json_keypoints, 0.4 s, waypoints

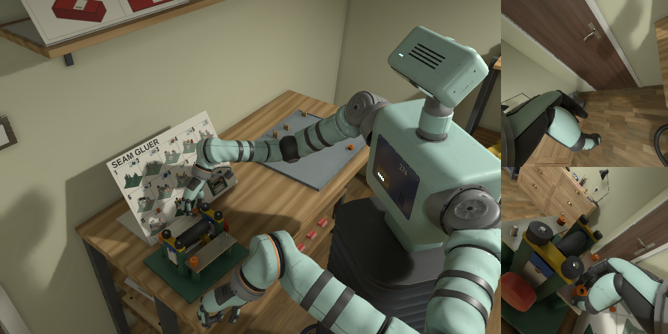R 561 -269 112, 0 1 -100, 83 56 1, 13, tips 12 25 104, 20 50 106, 5 52 105. L 558 233 292, 0 1 -100, -100 0 0, 20, tips 13 -16 104, 12 -62 105, 5 -36 62. Base. Camera 597 663 992, -18 -77 -61, -97 23 0
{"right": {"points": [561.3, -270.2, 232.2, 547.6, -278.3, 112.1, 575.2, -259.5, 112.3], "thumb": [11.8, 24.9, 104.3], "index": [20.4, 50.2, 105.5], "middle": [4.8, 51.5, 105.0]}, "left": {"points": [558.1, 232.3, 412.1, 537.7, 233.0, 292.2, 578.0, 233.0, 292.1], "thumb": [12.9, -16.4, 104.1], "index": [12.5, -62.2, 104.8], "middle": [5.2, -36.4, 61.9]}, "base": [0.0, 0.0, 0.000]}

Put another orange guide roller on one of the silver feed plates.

{"right": {"points": [561.3, -270.3, 226.2, 553.0, -274.7, 106.1, 569.9, -263.2, 106.3], "thumb": [12.3, 31.9, 102.3], "index": [18.9, 45.7, 104.0], "middle": [4.8, 48.5, 103.5]}, "left": {"points": [558.1, 232.6, 412.0, 537.8, 233.2, 292.1, 578.0, 233.2, 292.0], "thumb": [12.8, -16.5, 104.1], "index": [12.4, -62.0, 104.8], "middle": [5.2, -36.3, 61.8]}}
